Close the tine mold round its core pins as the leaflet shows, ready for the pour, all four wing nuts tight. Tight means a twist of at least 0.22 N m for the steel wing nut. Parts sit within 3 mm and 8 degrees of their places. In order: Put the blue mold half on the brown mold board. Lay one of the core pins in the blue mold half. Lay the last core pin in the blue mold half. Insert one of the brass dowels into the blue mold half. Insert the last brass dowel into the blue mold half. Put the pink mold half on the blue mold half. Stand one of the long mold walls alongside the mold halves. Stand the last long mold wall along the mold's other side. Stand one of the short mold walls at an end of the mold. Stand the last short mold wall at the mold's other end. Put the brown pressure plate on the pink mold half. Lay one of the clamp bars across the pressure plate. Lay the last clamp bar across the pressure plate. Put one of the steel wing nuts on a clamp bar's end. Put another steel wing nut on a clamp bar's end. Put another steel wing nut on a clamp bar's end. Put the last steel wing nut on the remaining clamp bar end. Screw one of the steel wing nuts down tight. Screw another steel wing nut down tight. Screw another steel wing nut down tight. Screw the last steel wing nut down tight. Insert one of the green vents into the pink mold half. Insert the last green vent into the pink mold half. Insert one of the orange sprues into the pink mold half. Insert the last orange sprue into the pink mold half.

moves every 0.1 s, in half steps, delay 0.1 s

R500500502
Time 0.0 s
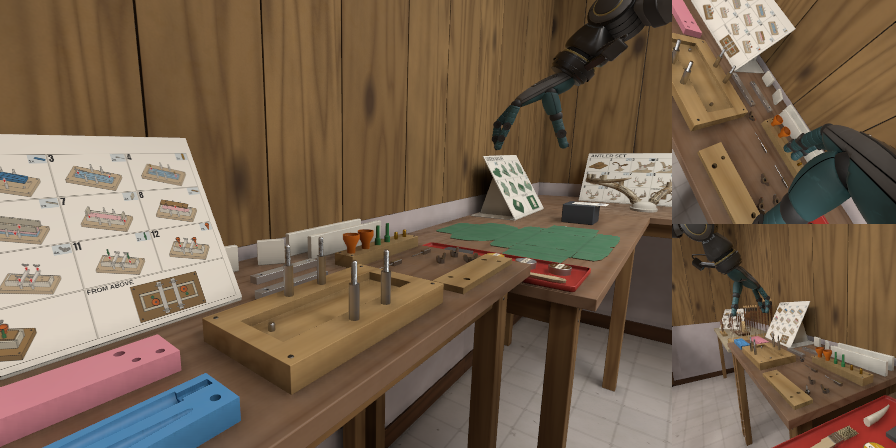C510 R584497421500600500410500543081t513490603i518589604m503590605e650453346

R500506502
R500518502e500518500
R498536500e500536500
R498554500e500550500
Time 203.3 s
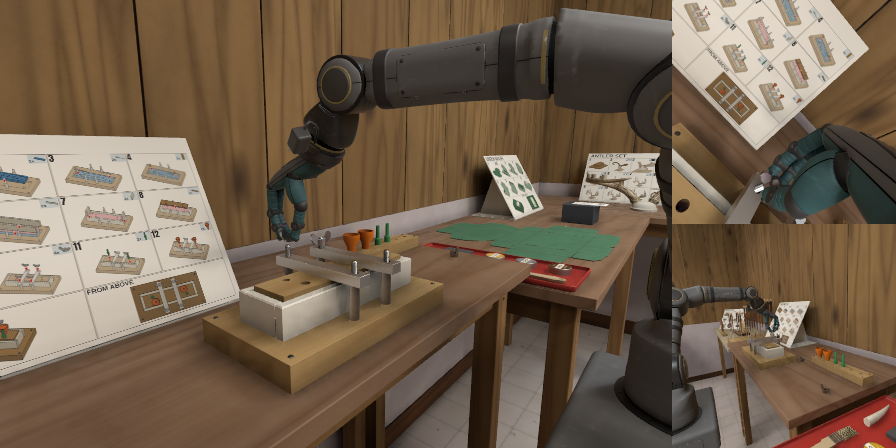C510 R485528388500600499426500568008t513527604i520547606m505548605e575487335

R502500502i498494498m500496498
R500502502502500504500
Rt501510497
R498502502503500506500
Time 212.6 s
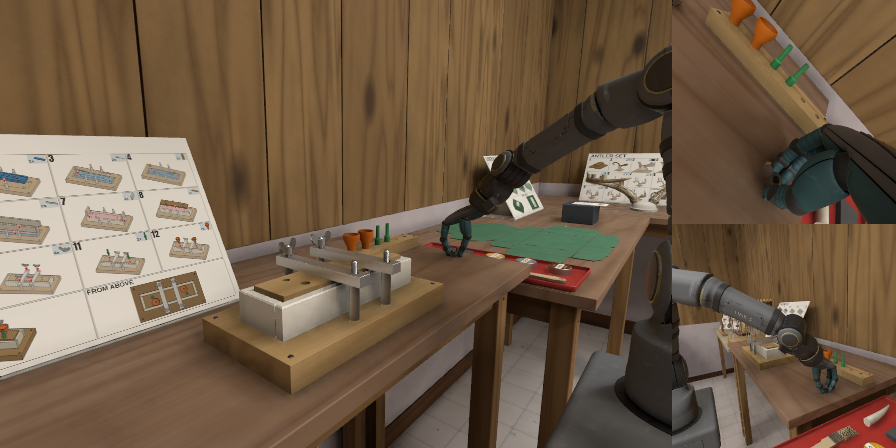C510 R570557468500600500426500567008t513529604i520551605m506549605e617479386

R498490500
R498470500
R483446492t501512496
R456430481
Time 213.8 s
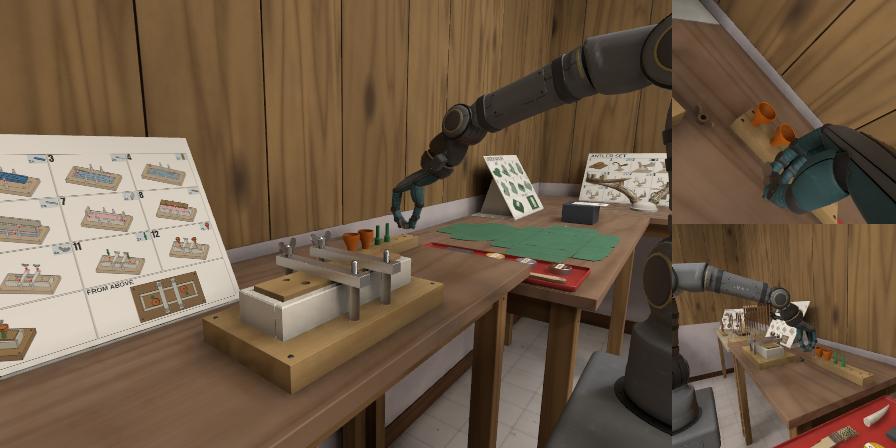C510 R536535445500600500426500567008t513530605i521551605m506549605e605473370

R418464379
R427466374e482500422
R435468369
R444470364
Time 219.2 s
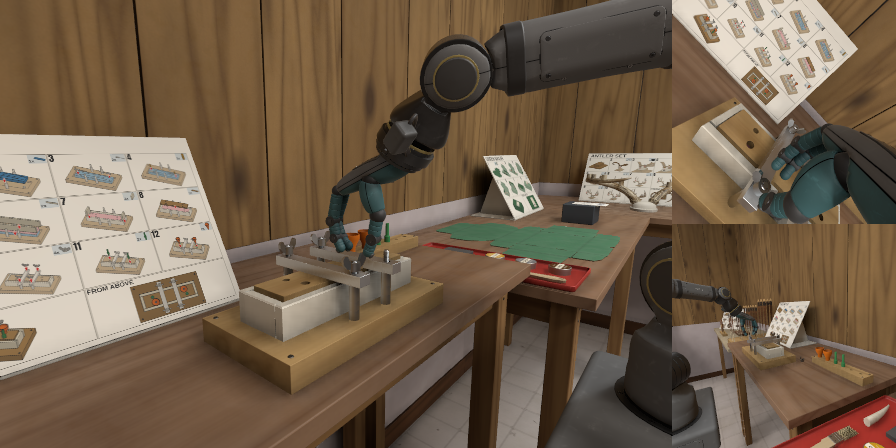C510 R508526368497600500426498567024t513521605i520558606m506558605e606478332

R500440556
R503474593498504500500
R504504621498506502500
R504530637498508502500
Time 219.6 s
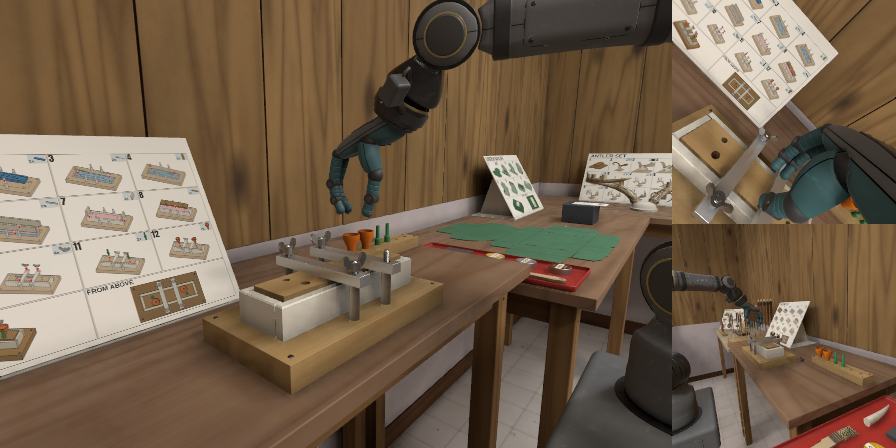C510 R508517378497600499427499569024t513521605i520558606m506558605e605476337

R503548643498510502500
R506558641498510500500
R506564639498510502500
R506564639498508502500
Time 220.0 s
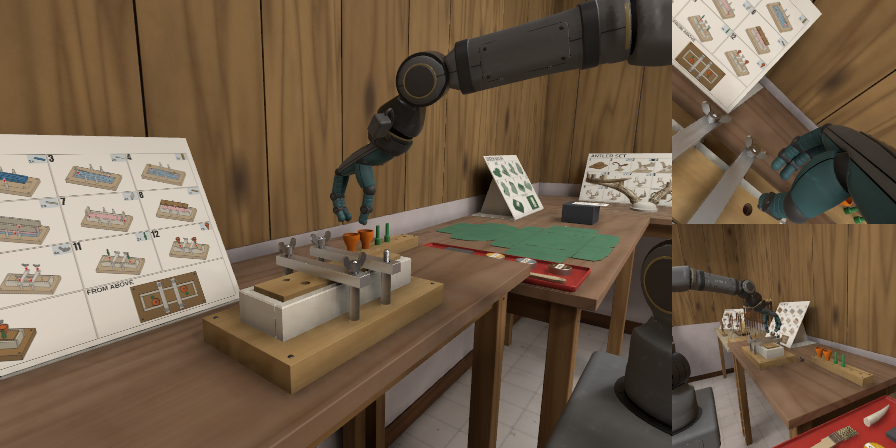C510 R509525402497600497431500573024t513521605i520558606m506558605e601473351

R508562640498506502500
R509566632500506502500
R508574617500504502500
R505574585
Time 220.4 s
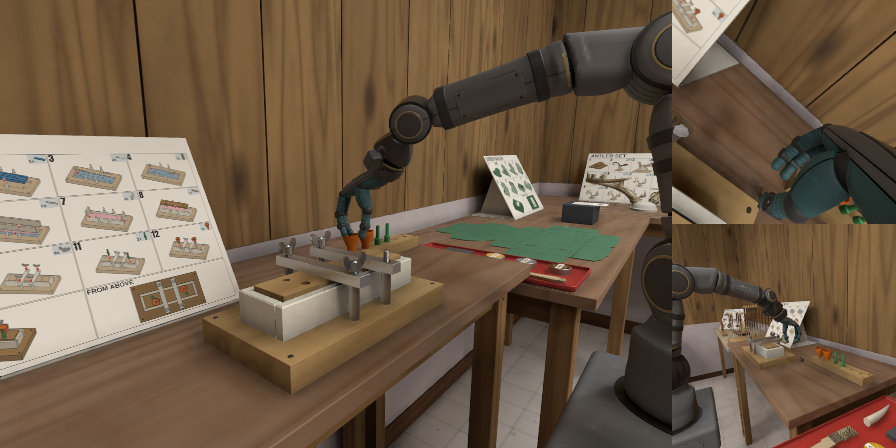C510 R510536426496600496434500575024t513521605i520558606m506558605e601474374

R503568551
R500548520
hold
R500508500500502500500
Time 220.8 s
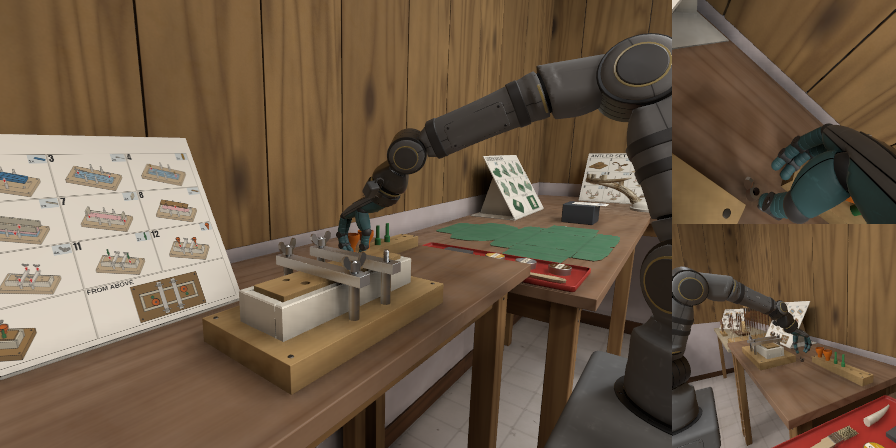C510 R511547435495600496434500576024t513521605i520558606m506558605e599478384

hold
hold
R500516502
R500532502
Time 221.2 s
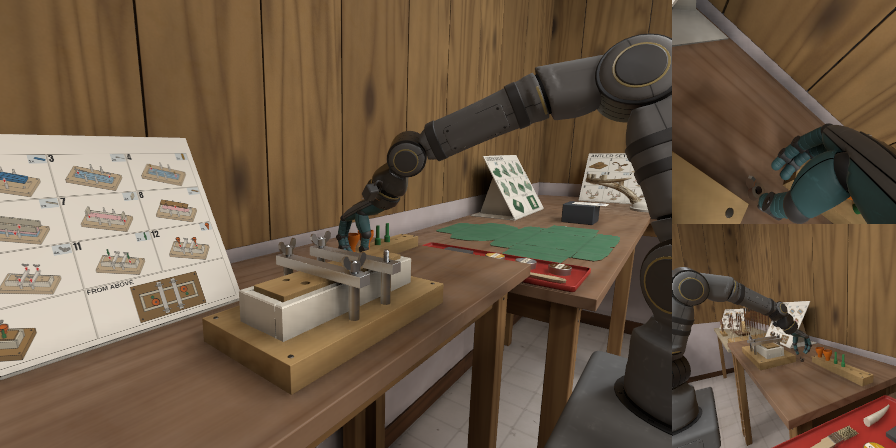C510 R511548434496600496435500576024t513521605i520558606m506558605e599478385

R500546502
R500546500
R500532500
hold
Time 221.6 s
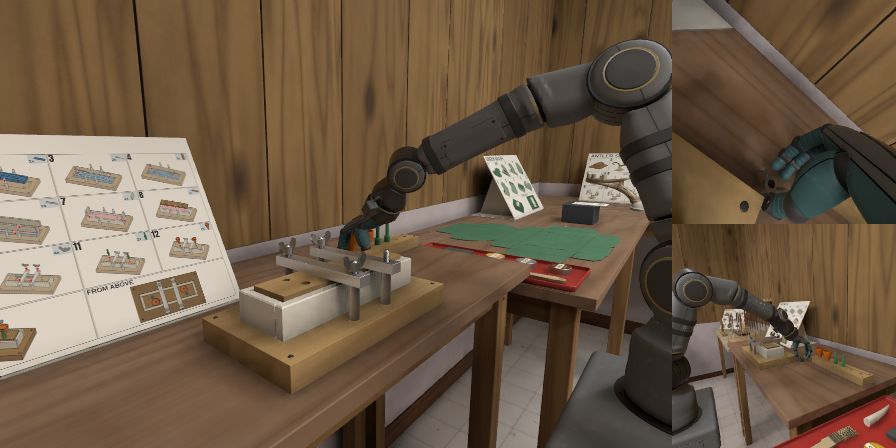C510 R511555435496600496435500576024t513521605i520558606m506558605e597479386

hold
hold
Rt500505500i500496500m500497500
Rt500507500i500494500m500495500
Rt500507500i500494500m500495500
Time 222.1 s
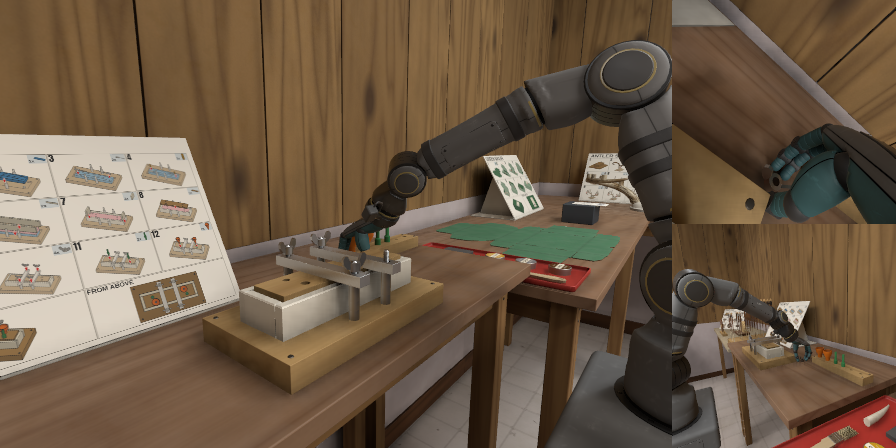C510 R510556435496600496435500576020t513523605i520556606m506556605e597480387

Rt500506500i500494500m500495500
Rt500506500i500494500m500495500
Rt500501500i500498500m500495500
Rt500505498i499497499m500499499
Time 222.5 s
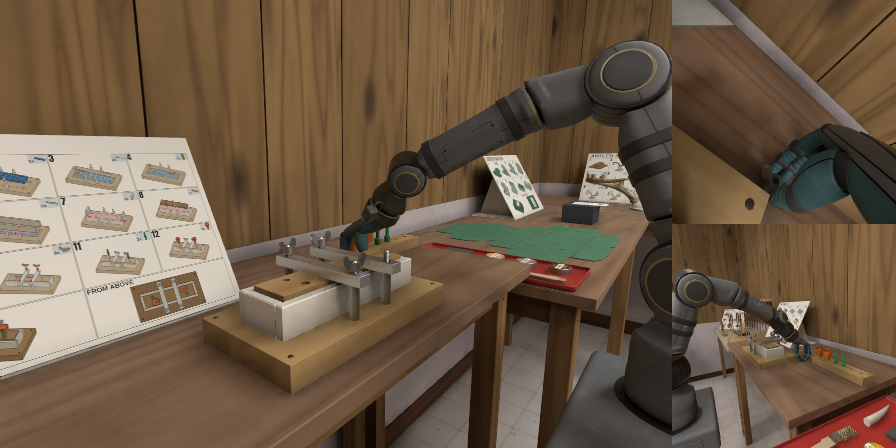C510 R510556435495600496435500576010t513528606i521550606m506551606e597479387

Rt501510497i499495498m499498498
Rt501514495i499494497m499496497
hold
Rt502510496i499495498
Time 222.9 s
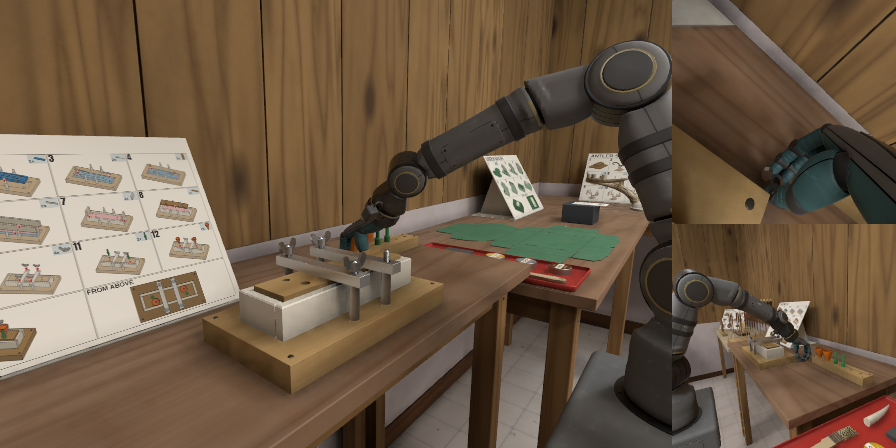C510 R510556435496600496435500576008t512530605i521550605m505551605e597480387

Rt502507498m500496499
hold
hold
Ri499496499e493496487
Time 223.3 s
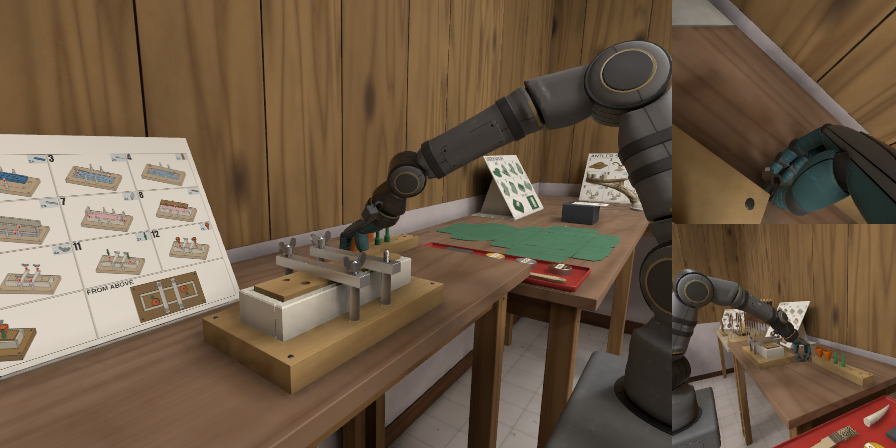C510 R510556435496600496435500576008t512529604i521550605m505551605e597480387

Re486494478
R500494500
R500476500
R502448502
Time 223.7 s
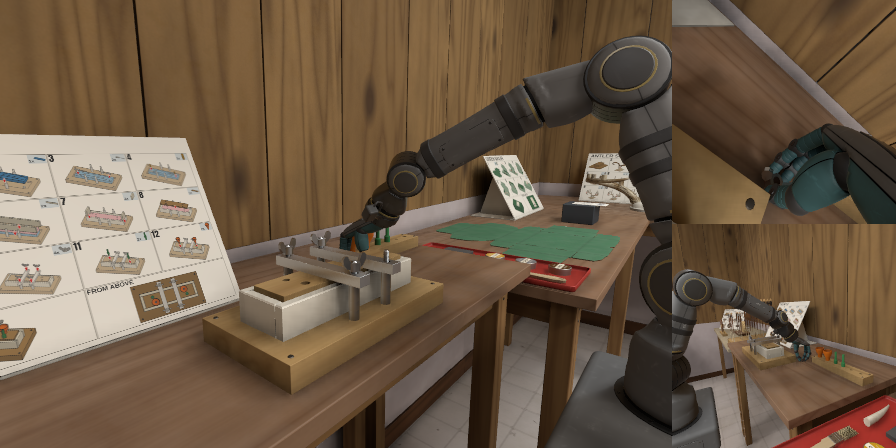C510 R510556434495600496435500576008t512529604i521550605m505551605e595479384

R502412502500498500500
R500384498500496500500t502509497i498495498
R502370482500494500500m500496498
R506374462500494500500i498494498
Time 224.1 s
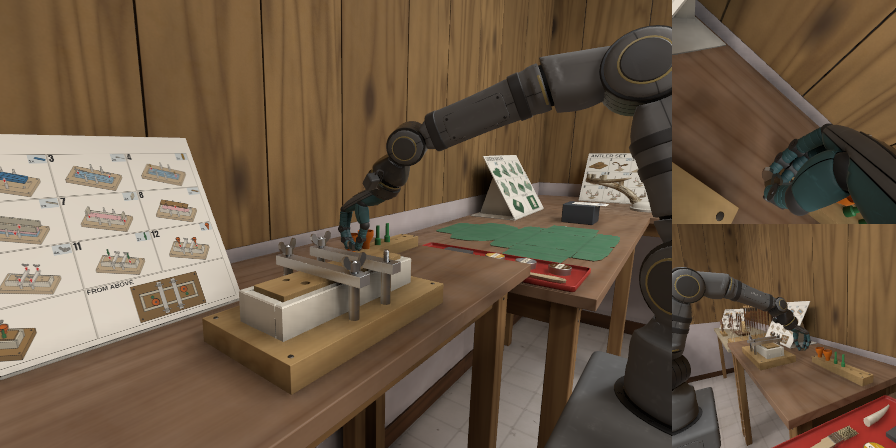C510 R511541434495600496434500575008t512530604i520550605m505551605e598477380

R512398427500492500500t502510497m500495498
R517426395500492500500t502511497i499493498
R521452370500490500500
R525468358498492498500
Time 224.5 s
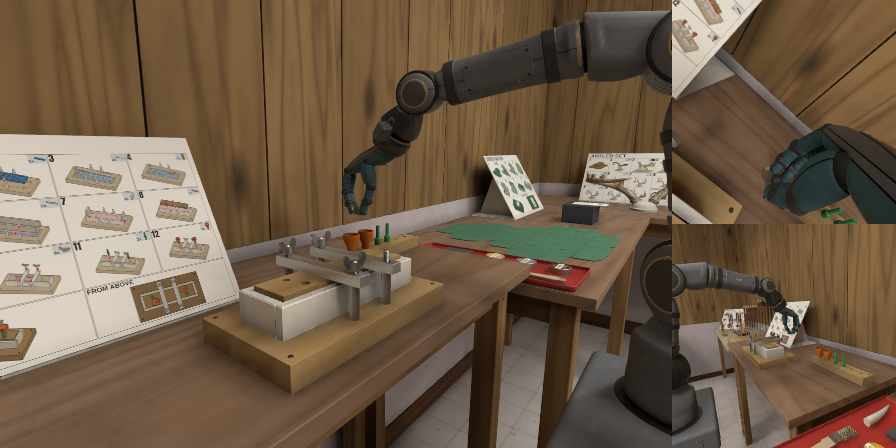C510 R513523421495600496431499572008t513530604i520550605m505550605e601473367

R525480354498492500500e530510362
R527490354498492500500
R524508360
R519526375498496498500
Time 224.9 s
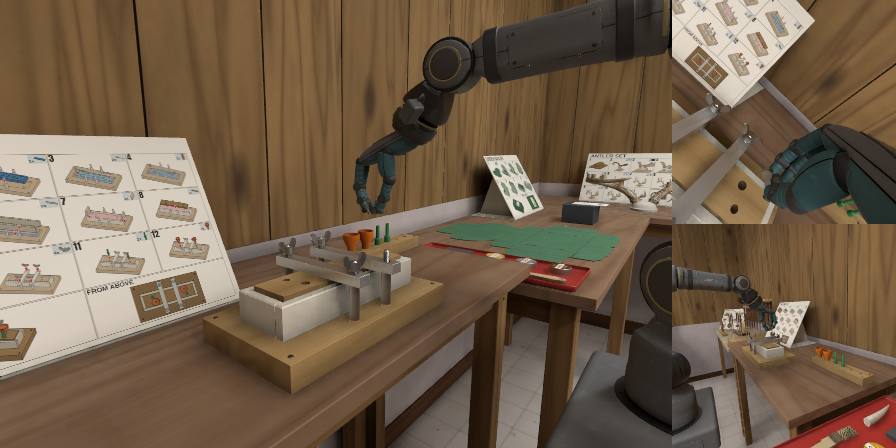C510 R517520395495600496427499568008t513530605i520550605m505550605e605474342

R511542411498498498500
R507548448
R504534480
hold
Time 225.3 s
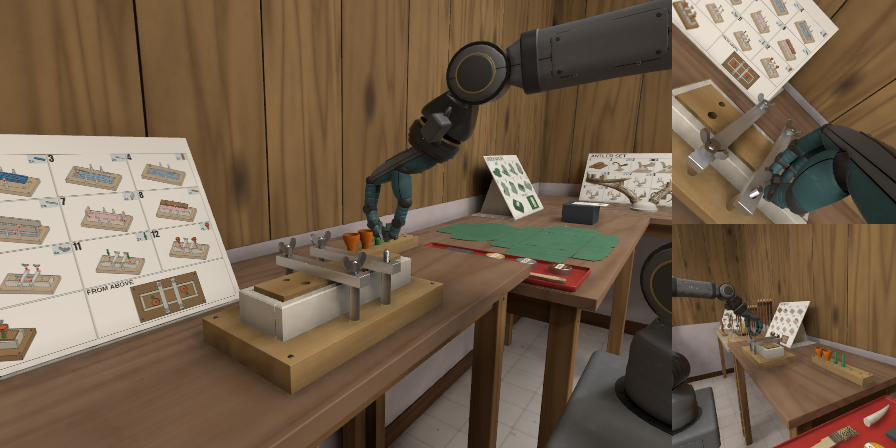C510 R519527380496600496426500568008t513530605i520550605m505550605e612478331

R500504502
hold
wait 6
R500502502504500500500
R500504502508500501500
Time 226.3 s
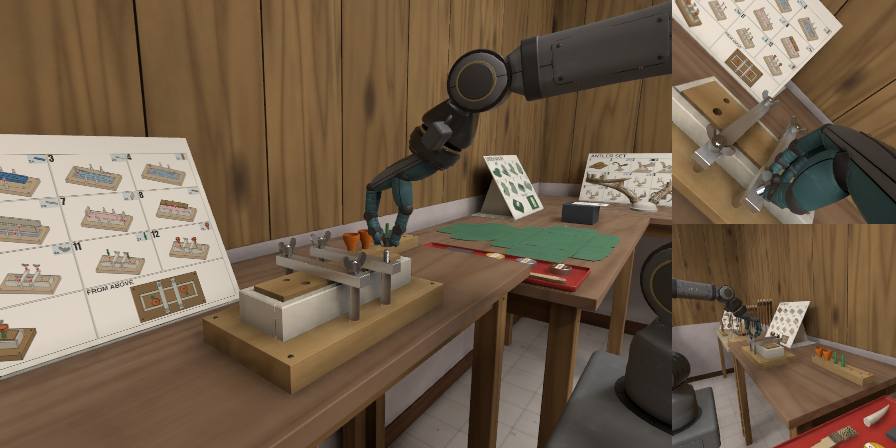C510 R519528380496600496426500568008t513530605i520550605m505550605e612478330

R500508502
R500510502
R500512502
R500512502
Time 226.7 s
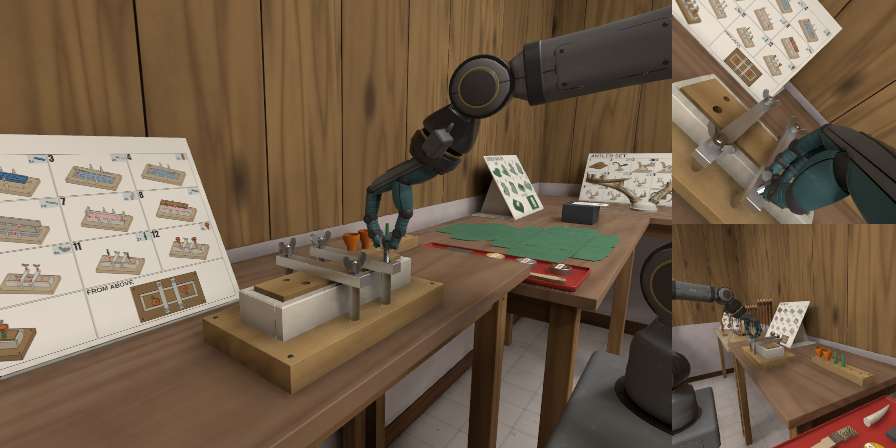C510 R519529380496600499426498568008t513530605i520550605m505550605e612479329

R500512502
R500512502
R502512502
R502512502
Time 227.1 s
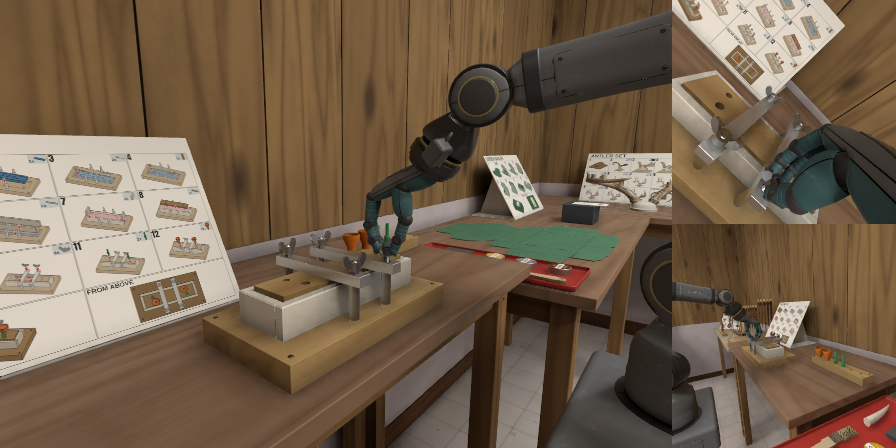C510 R519531380496600499426498568008t513530605i520550605m505550605e612479329

hold
hold
R500500502
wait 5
Rt501506498i499496499m500497499
Rt500501500i500499500m500499500
Rt500499500i500501500m500501500
Rt500499500i500502500m500502500
Rt500498500i500502500m500502500
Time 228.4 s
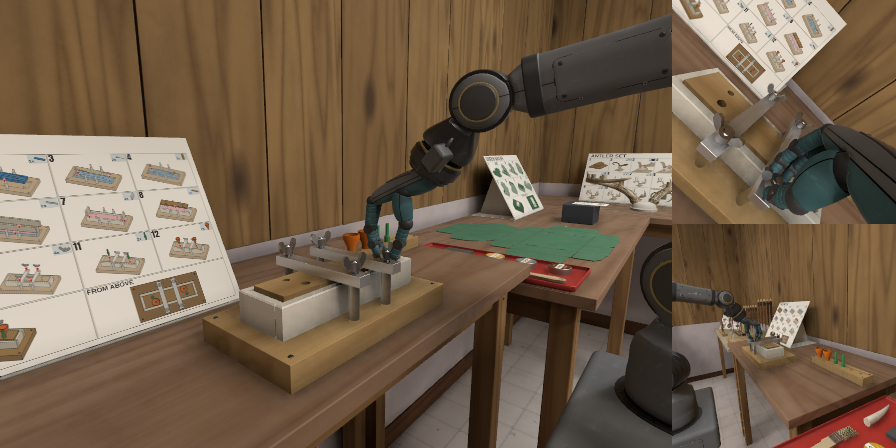C510 R519533380496600499426497568010t512528605i521551606m505551605e612479329

Rt500497500i500503500m500503500
Rt500492500i500507500m500508500
hold
Rm500504500
Ri499502500
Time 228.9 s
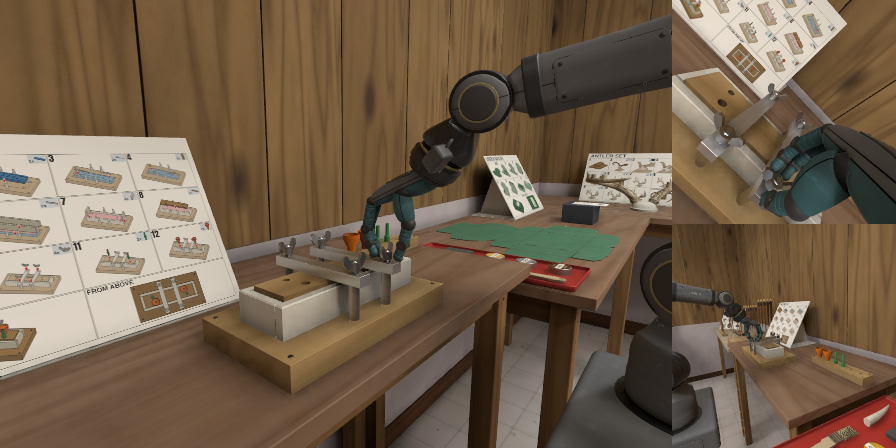C510 R519533380496600499426498568024t512522605i521557606m505559605e612479329

hold
hold
R500492504
R500478502
R500466502
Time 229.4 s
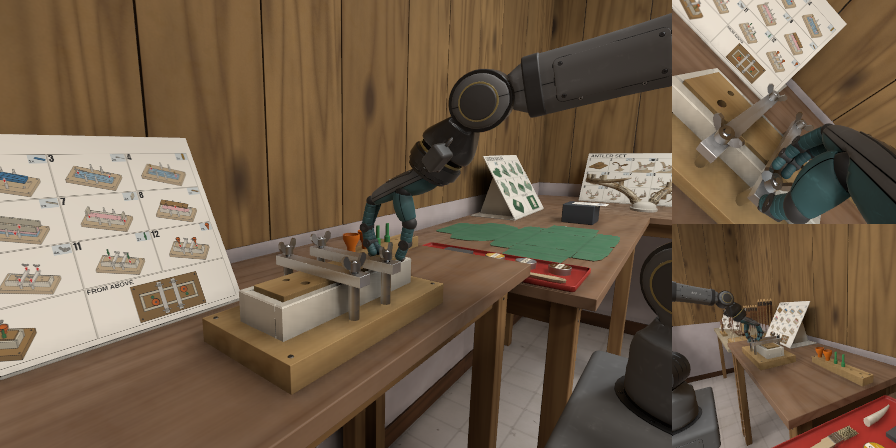C510 R519532380496600499426497568027t512520605i520559606m505560605e612479329

R500458502
R500462502
hold
hold
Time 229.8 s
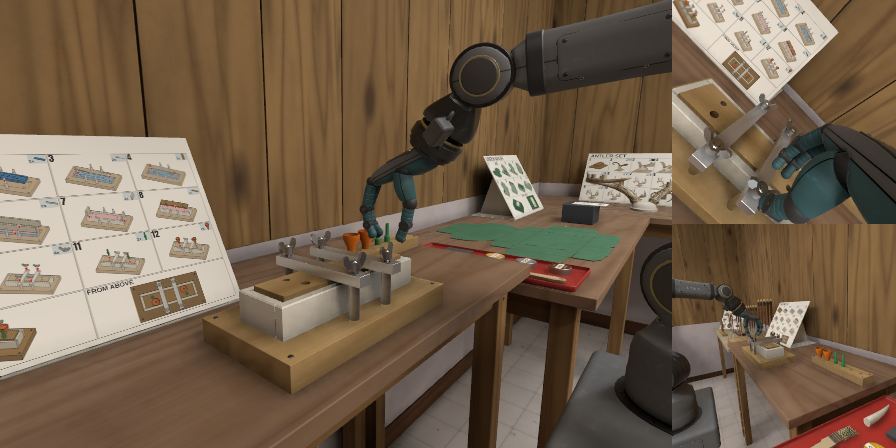C510 R519525380496600499426497568027t512520605i520559606m505560605e612479329

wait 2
Rt503501500i501502500
Rt522511498i502518500m501509502
Rt539528488i502538493m501532502
Rt540543475i502548483m499549494
